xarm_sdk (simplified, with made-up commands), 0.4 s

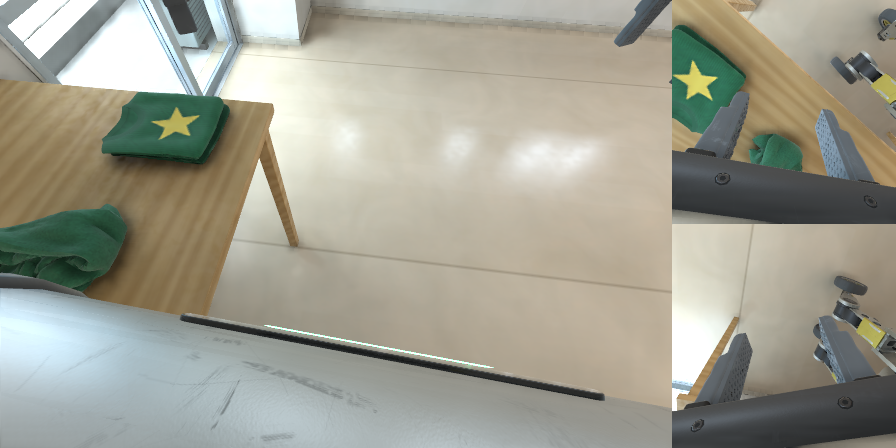R 439 -258 332, 0 0 -100, -87 -50 0, 60. L 438 248 333, 0 1 -100, -86 -50 0, 59. Base. Head 10 62. Camera 102 11 502, 46 8 -88, 17 -99 0
right.set_servo_cartesian([438.7, -258.3, 331.8, -180.0, 0.1, -60.0])
right.set_gripper_position(463)
left.set_servo_cartesian([437.6, 248.4, 333.0, -179.8, 0.2, -59.7])
left.set_gripper_position(460)
base.move(0.0, 0.0, 0.0)
head.move(9.9, 62.1)

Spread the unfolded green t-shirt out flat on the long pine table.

right.set_servo_cartesian([439.5, -257.9, 331.6, -180.0, 0.1, -60.0])
left.set_servo_cartesian([438.0, 249.5, 332.7, -179.9, 0.2, -59.6])
base.move(2.4, 0.0, 4.1)
head.move(10.0, 62.0)
